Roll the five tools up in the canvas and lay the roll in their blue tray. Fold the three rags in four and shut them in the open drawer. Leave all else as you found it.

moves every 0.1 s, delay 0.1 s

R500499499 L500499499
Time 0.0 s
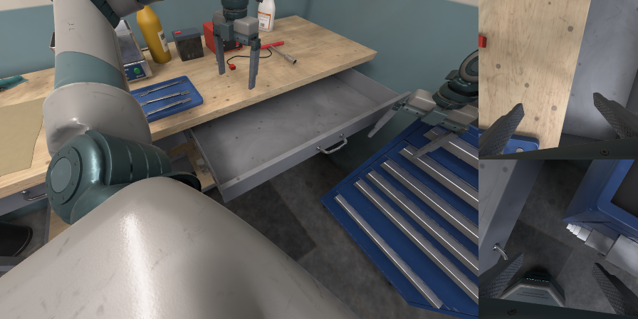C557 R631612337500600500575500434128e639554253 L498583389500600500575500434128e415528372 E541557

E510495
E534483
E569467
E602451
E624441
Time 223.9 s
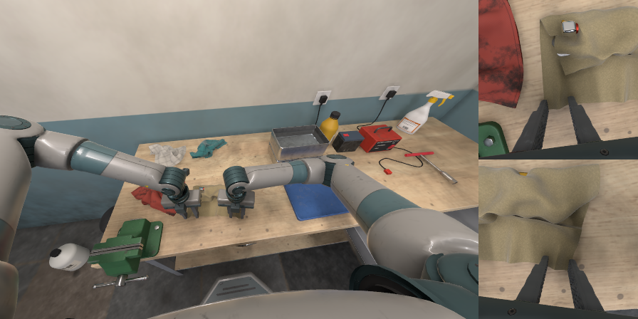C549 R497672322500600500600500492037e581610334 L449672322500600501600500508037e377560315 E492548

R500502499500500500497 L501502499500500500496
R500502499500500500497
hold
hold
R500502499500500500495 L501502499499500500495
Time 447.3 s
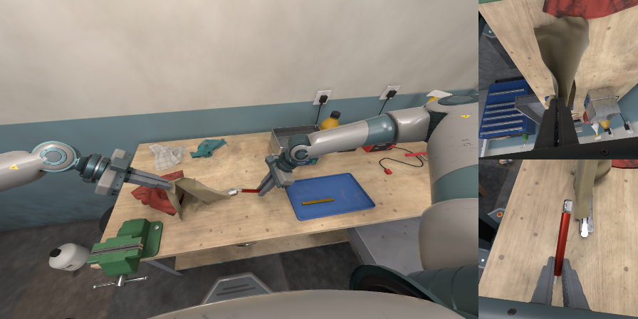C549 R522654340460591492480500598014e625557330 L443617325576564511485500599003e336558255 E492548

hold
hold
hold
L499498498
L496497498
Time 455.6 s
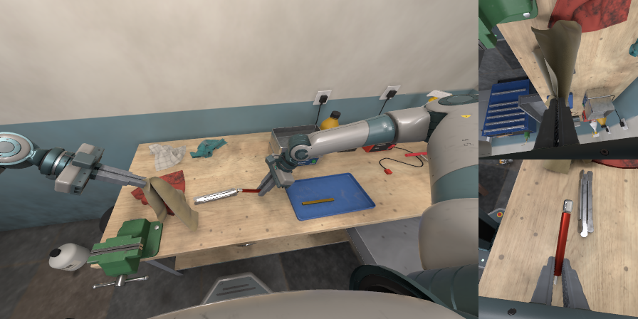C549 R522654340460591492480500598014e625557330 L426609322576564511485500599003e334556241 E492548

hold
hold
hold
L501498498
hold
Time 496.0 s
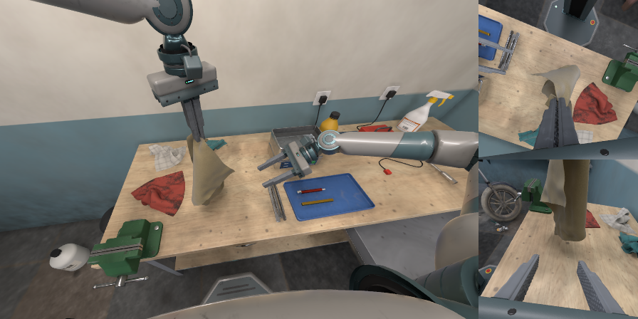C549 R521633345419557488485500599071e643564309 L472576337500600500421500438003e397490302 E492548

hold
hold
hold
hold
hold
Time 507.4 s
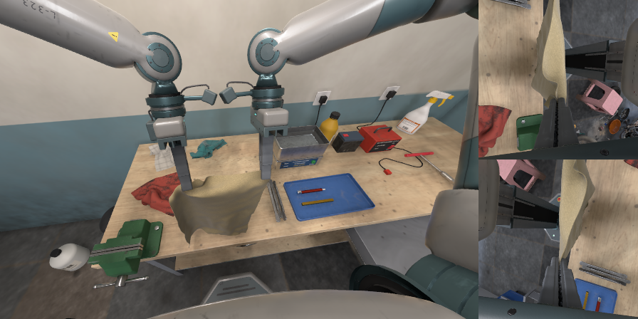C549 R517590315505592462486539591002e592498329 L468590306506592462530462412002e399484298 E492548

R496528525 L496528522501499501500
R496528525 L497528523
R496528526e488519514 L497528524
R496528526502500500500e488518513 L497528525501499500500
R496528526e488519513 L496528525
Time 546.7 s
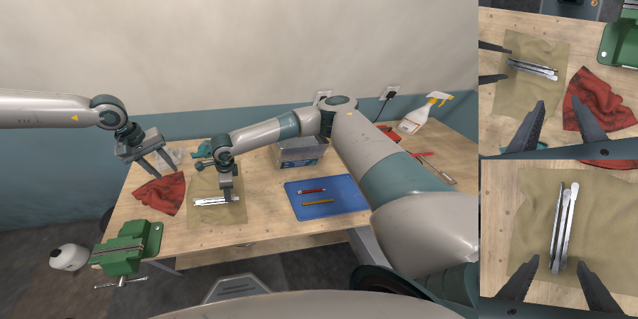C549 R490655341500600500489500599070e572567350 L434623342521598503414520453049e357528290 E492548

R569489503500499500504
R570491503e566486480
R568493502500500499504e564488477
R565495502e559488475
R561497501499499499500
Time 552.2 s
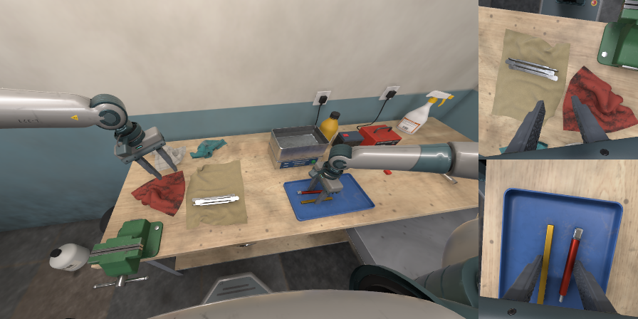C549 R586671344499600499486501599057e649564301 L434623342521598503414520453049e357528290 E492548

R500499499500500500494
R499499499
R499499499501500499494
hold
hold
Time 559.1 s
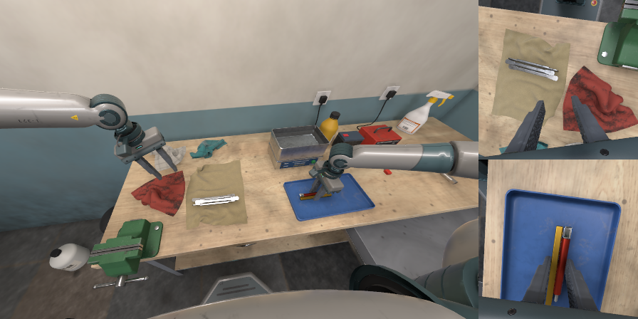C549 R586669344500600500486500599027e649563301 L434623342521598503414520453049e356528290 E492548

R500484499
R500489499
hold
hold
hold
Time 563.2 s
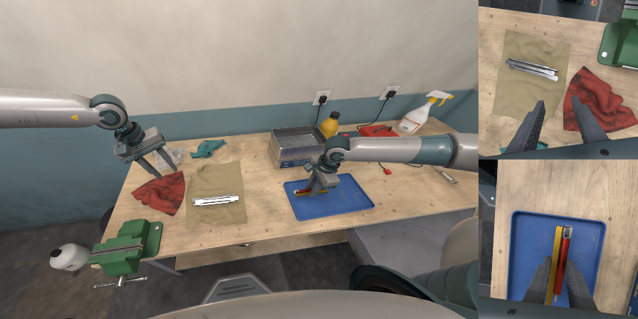C549 R576660344500600500486500599027e647561304 L434623342521598503414520453049e356528291 E492548

R438490496
R440494497
R441497498
R441498498e454506541
R441498499e449505540
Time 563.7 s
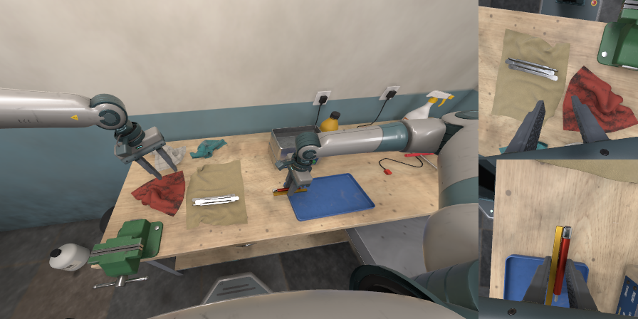C549 R554657343500600500486500599027e632562323 L434623342521598503414520453049e357528290 E492548

R441498499e449504537
R441498500e447506534
R441499500e446507531
R441499500500501501500e444507528
R441499499e443507525
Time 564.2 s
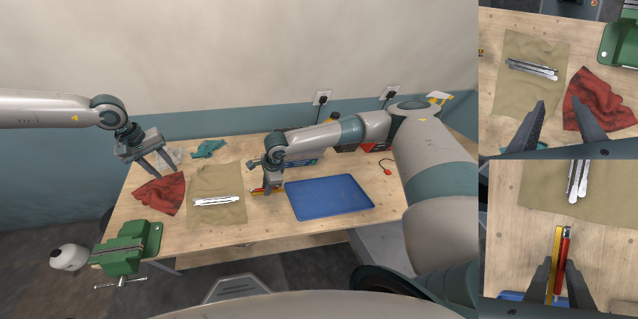C549 R527657343500600500486500599027e611565338 L434623342521598503414520453049e357528290 E492548

R441498498e444506522
R442498498e442506519
R442498498e441504517
R443498498e442504514
R443499496
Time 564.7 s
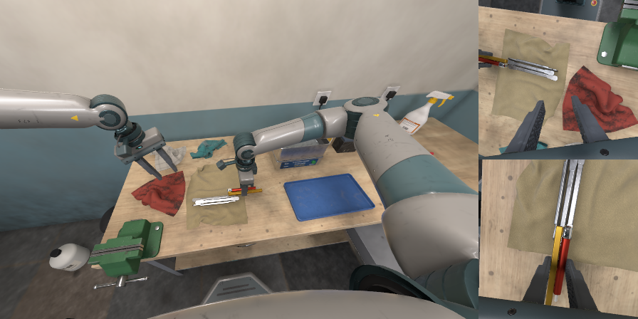C549 R505657343500600499487501599027e587567347 L434623342521598503414520453049e357528290 E492548

R440504495
R437511493
R443517494
R454519495
R472518496
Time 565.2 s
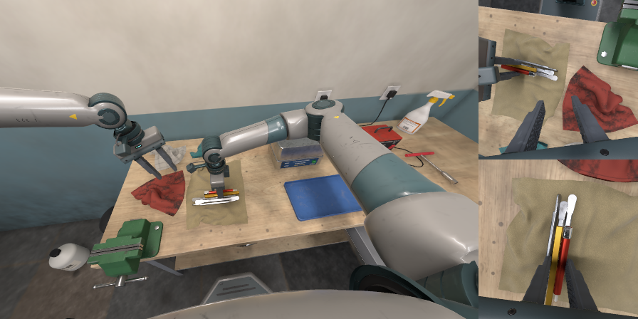C549 R478660341500600499487501599027e562571351 L434622342521598503414520453049e357528290 E492548

R488515498
R498509498
hold
R501500499
hold
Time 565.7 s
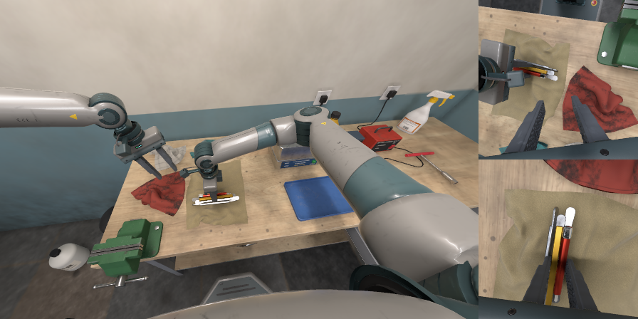C549 R473665341499600499487501599027e555576350 L434622342521598503414520453049e357528290 E492548

hold
hold
hold
R502500499
R502501499
R501502499
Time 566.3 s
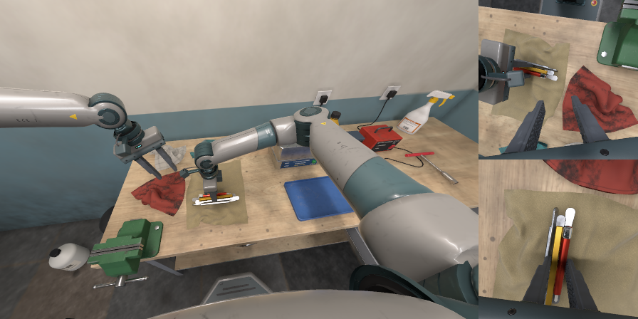C549 R473665341499600499487500599027e555576350 L434622342521598503414520453049e357528290 E492548

R501502499
R501503499
R501503499
R501503499
R501502499
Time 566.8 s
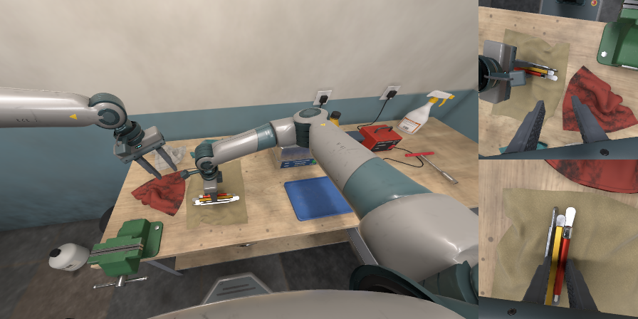C549 R473667341499600499487500599027e555577349 L434622342521598503414520453049e357528290 E492548

R501502499
hold
hold
R501499499
hold
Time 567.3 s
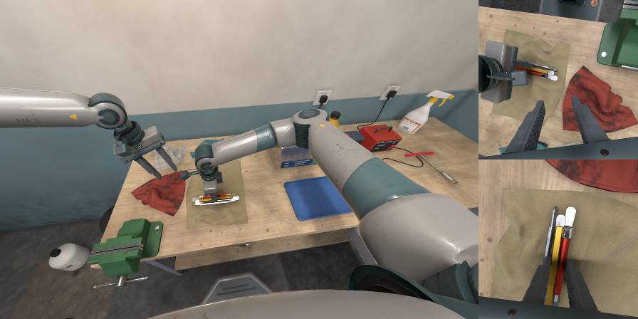C549 R472668341499600500487500599027e554577349 L434622342521598503414520453049e357528290 E492548

hold
hold
hold
hold
hold
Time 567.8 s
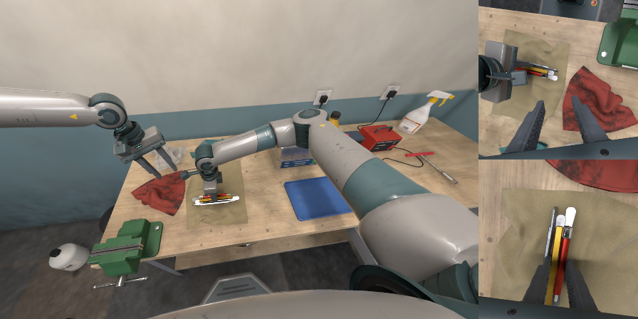C549 R472668341499600499487500599027e554577349 L434622342521598503414520453049e357528290 E492548

hold
hold
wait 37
R501499499500501500484
hold
hold
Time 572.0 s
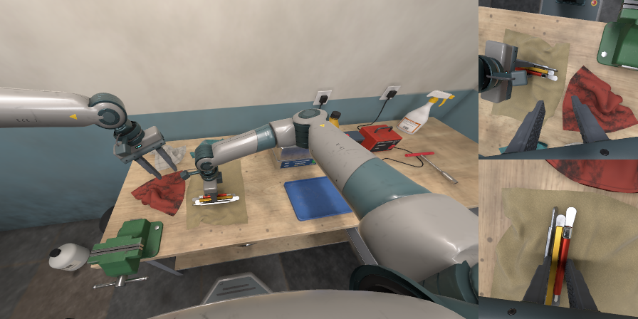C549 R473668341500600499487500599026e554577349 L434622342521598503414520453049e357528290 E492548

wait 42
R502499499500500500504
hold
hold
hold
hold
R501499500
hold
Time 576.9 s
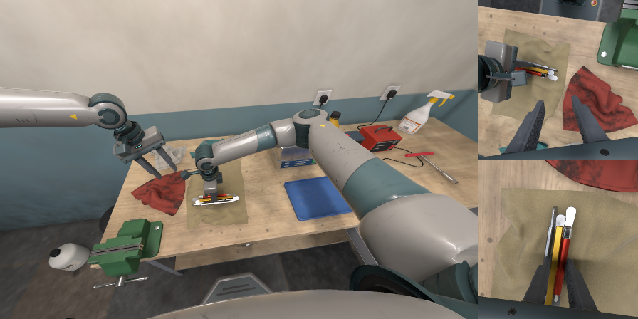C549 R473668341500600499487501599026e555577349 L434622342521598503414520453049e357528290 E492548

hold
R501499499
hold
hold
hold
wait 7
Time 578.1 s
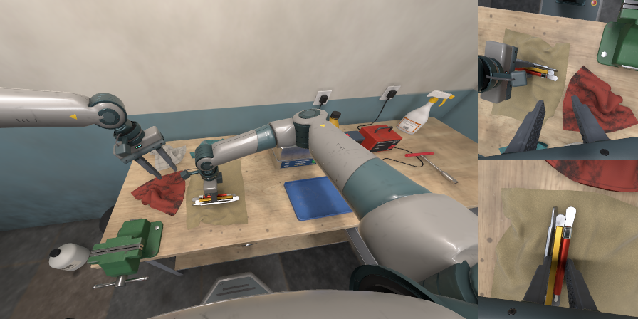C549 R473668341499600499487501599026e555578349 L434622342521598503414520453049e357528290 E492548

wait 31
R501499499501500500510
R501499499501500500504
R501499499500500500505
hold
R501498499 L502500498500499500500
R501492499 L503501495499496501500
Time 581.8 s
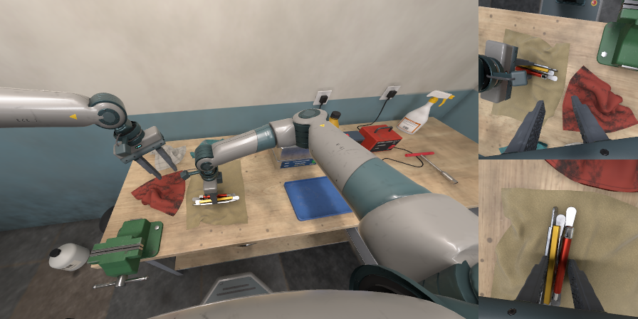C549 R473668341500600499487500599037e554577349 L434622342521598503414520453049e357528290 E492548

R501485499501500500504 L505504491498492502500
R501477500 L507506487497488504500
R501473499 L509509484497485504500
R502474499 L510511483497483504500
R502477499499500500503 L510512483497482504500
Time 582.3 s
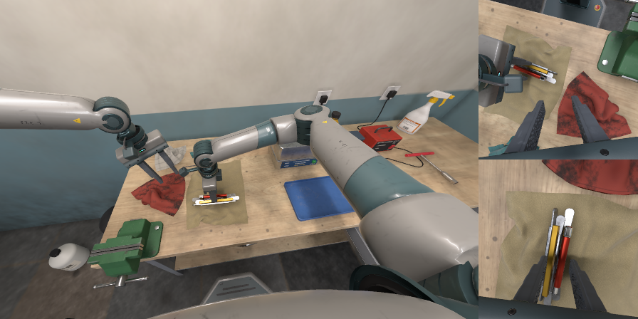C549 R473662341500600500487500599041e555574350 L436624338517598502420516443049e359527292 E492548

R506482496 L510512482497482504500
R510485494 L510513482497482504500e506510512
R518487489 L511514482497482503500e505515512
R524489485501499500500 L512515482497482503500
R529490481 L513516482498481503500
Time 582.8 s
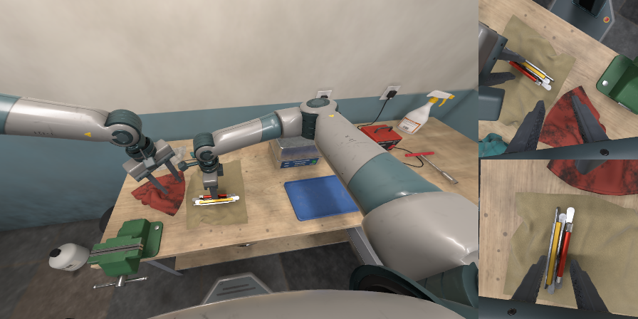C549 R474655340500600499487501599044e558570351 L439629332512599502435510425049e362528296 E492548

R533491478500499499504 L513517482498480503500
R536491477 L513518482498479503500
R537492477e530492499 L513519482498479502500
R536493477500500500500 L512520483498479502500
R534494478 L512521483498480502500e509527515
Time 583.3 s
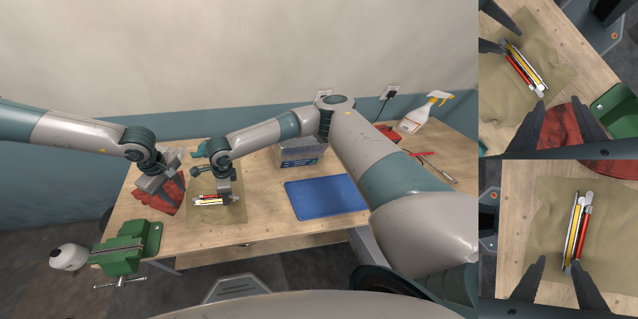C549 R488651331500600500486500599048e569567351 L444638325507600502461504408049e366532303 E492548

R528496481 L511520486498482502500e506532513
R521498485500500499503 L510518489499485502500e503537510
R515500489 L509516491499487502500e495554503
R511501491 L508514492500489501500e490575494
R508503494 L507512493500491501500e487592486
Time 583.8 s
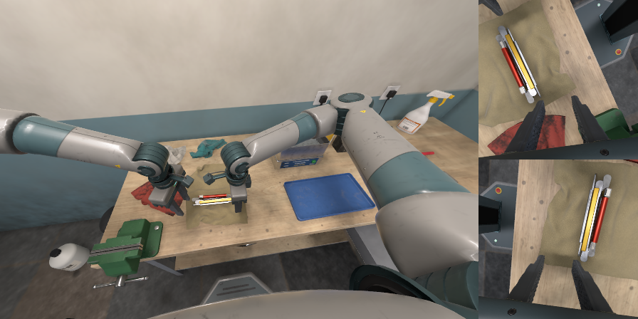C549 R498649324500600501487499599051e577566350 L448646319504600501485501401049e368546307 E492548

R506504495 L503510495500492501500e492596480
R505506495 L502509496500493501500e498590478
R505507495 L501509497500493501500e503584476
R505507496 L501510497500493501500e509576477
R504507497 L502510496500493501500e515568479
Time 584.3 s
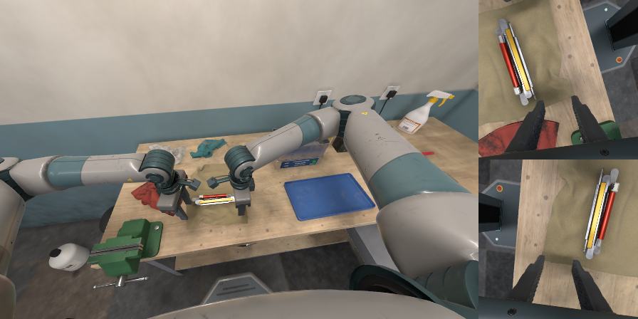C549 R501651322500600501487500599051e579567349 L450650318503600500496500400049e366582300 E492548

R505508496 L502511496501492502500e518566479
R506512495 L504514495501490502500e527573474
R507516494 L505517494500489502500e533575471
R505513496 L504514495500491502500e527556476
R503507497 Le516530487
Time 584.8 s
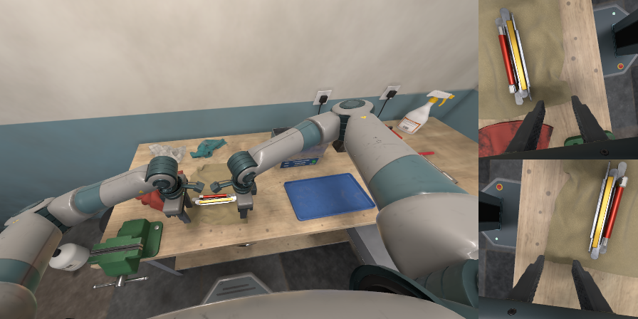C549 R503656321500600501487500599051e581570348 L451656316501600500510500400049e374612290 E492548

hold
hold
L500500499500500500500
hold
hold
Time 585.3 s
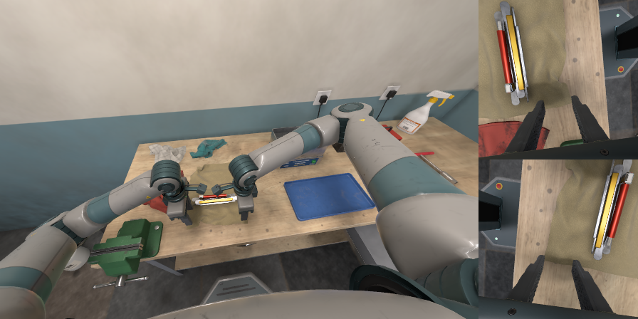C549 R504658321500600500487500599051e581572348 L451658316500600500514500401049e378620287 E492548

hold
R502499499
L501499499
hold
hold
hold
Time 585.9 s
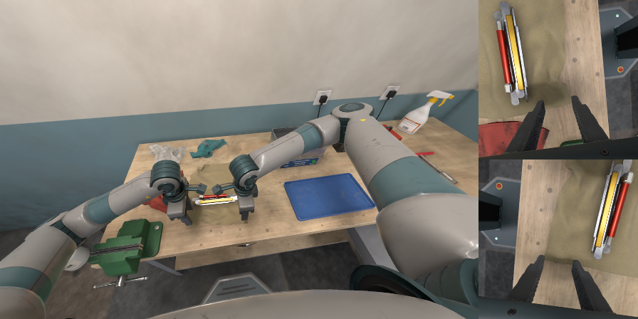C549 R504658321500600500487500599051e581572348 L451658316500600500514500401049e377620287 E492548

R500500499 L500497499500504500500e495490506
L499495500500509500500e490481510
L499493501500514500500e486472514
L499491501500517500500e486469515
L498490501500519500500e489473512
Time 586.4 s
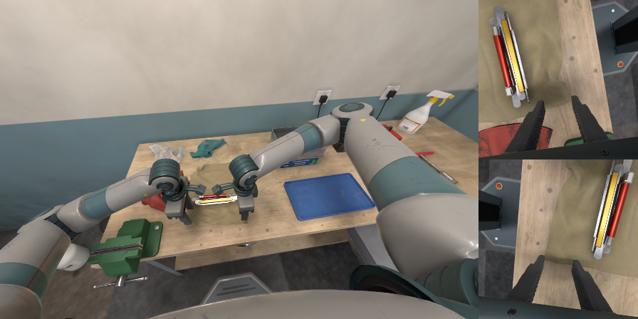C549 R504658321500600500487500599051e581572348 L451657316500600500504500400049e375615289 E492548

L498489501500521500500e491477510
L498489501500522500500e490473511
L498489501500523500500e490472511
L498490501500524500500e491476509
L499490501500524500500e494482507
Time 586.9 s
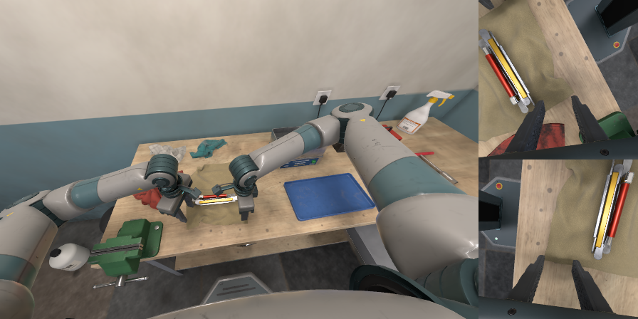C549 R504658321500600500487500599051e581572348 L450653317500600500473500404049e371604294 E492548

L499491500500524500500e495486505
L499491501500523500500e495481507
L499493500500522500500e494478507
L499494501500521500500e494478507
L500495500500521500500
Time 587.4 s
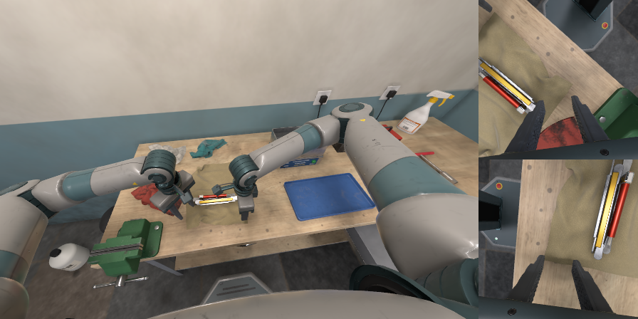C549 R504658321500600500487500599051e581572348 L449650317500600500443500418049e369596297 E492548

L501495500500522500500
L501495500500523500500
L501496501500524500500
L500497501500525500500
L500497500500525500500
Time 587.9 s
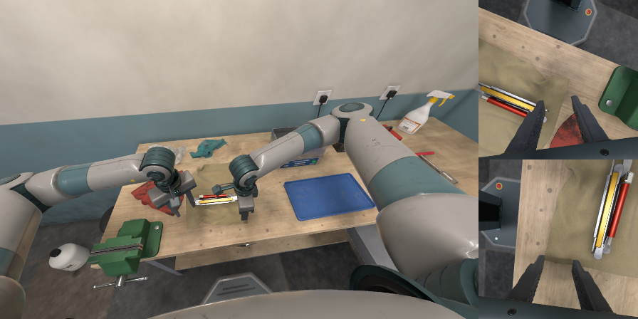C549 R504658320500600500487500599051e581572348 L449648318500600500419500441049e368590299 E492548

L500497500500525500500
L501496500500523500500
L501497500500521500500
L501497500500519500500
L501498500500516500500
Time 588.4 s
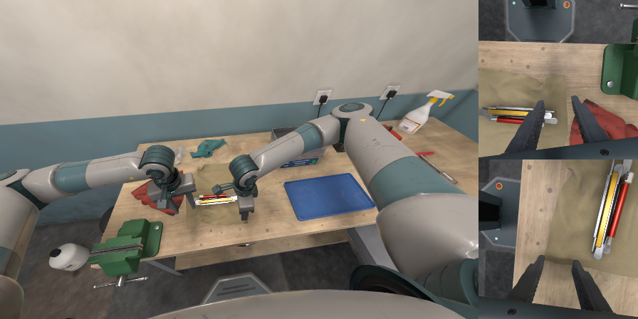C549 R504658321500600500487500599051e581572348 L449647319500600500404500472049e367588300 E492548

L500498500500513500500
L500499499500508500500
L500499499
hold
hold
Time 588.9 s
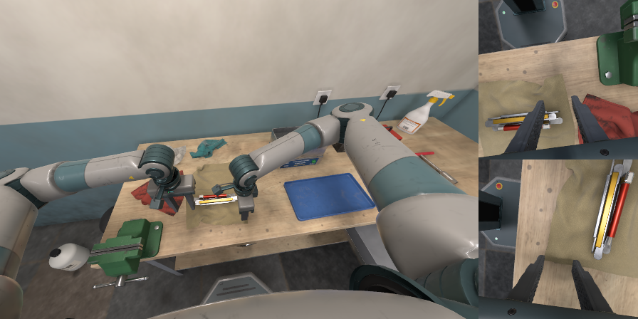C549 R504658320500600500487500599051e581572348 L449647319500600500401500486049e367587300 E492548

hold
hold
L501499499
hold
L502499500
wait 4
L500499498500504500500e500496501
L500499498500508500500e499495501
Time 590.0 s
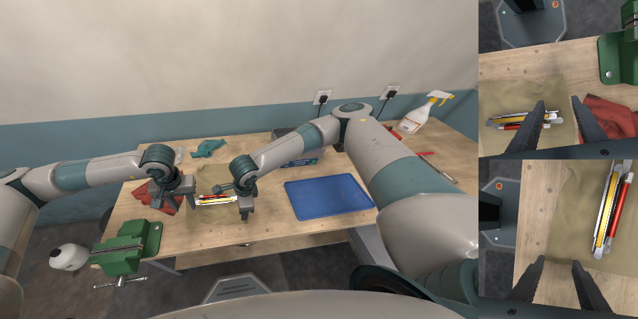C549 R504658320500600500487500599051e581572348 L449647319500600500401500486049e367587300 E492548

L500500498500513500500
L501500498500515500500
L501501498500518500500
L501501498500519500500
L501501498500521500500
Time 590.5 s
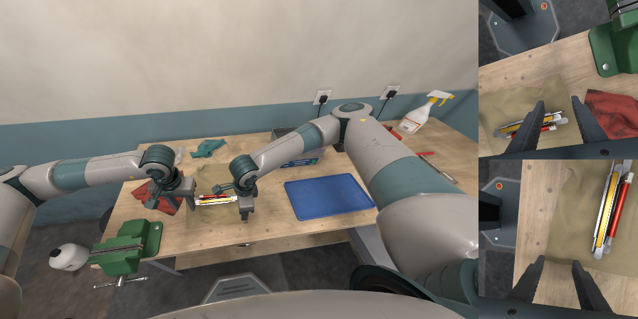C549 R504658320500600500487500599051e581572348 L449647319500600500400500505049e367585301 E492548

L501501498500521500500
L501501498500522500500
L501502497500522500500
L501502497500522500500
L501502497500522500500
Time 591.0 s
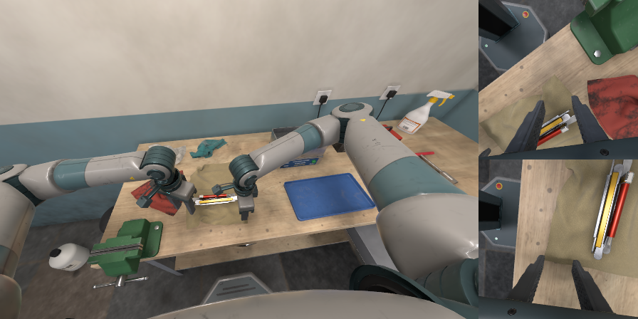C549 R504658320500600500487500599051e581572348 L450648318500600500406500533049e367585301 E492548

L501502498500521500500
L501502498500520500500e499495501
L500502498500520500500
L500503498500520500500
L500504498500521500500
